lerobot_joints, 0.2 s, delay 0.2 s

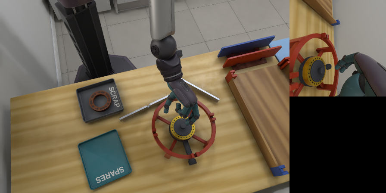R joints -24 60 -26 97 8 -22 -22, 667 -9 139, 28 -50 -82, 92 40 7, 65, tips 15 5 125, 23 84 125, 6 85 125, -10 40 66, -21 39 59. Torso joints 871. Camera 783 -243 807, -33 25 -91, 61 79 0
{"j1.pos": -24.2, "j2.pos": 59.8, "j3.pos": -25.7, "j4.pos": 97.0, "j5.pos": 7.6, "j6.pos": -21.5, "j7.pos": -22.1, "grip.pos": 68, "thumb_x.pos": 14.8, "thumb_y.pos": 4.6, "thumb_z.pos": 124.7, "index_x.pos": 23.5, "index_y.pos": 84.2, "index_z.pos": 125.4, "middle_x.pos": 6.4, "middle_y.pos": 85.0, "middle_z.pos": 125.3, "ring_x.pos": -10.0, "ring_y.pos": 40.4, "ring_z.pos": 66.0, "little_x.pos": -21.1, "little_y.pos": 39.3, "little_z.pos": 59.5, "t1.pos": 870.7}

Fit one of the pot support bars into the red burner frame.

{"j1.pos": -6.4, "j2.pos": 51.5, "j3.pos": -9.8, "j4.pos": 102.9, "j5.pos": -3.0, "j6.pos": -20.7, "j7.pos": -12.1, "grip.pos": 38, "thumb_x.pos": 14.8, "thumb_y.pos": 20.0, "thumb_z.pos": 124.3, "index_x.pos": 23.5, "index_y.pos": 71.1, "index_z.pos": 125.3, "middle_x.pos": 6.4, "middle_y.pos": 70.4, "middle_z.pos": 125.3, "ring_x.pos": -10.1, "ring_y.pos": 40.6, "ring_z.pos": 65.1, "little_x.pos": -20.7, "little_y.pos": 39.3, "little_z.pos": 59.7, "t1.pos": 870.6}
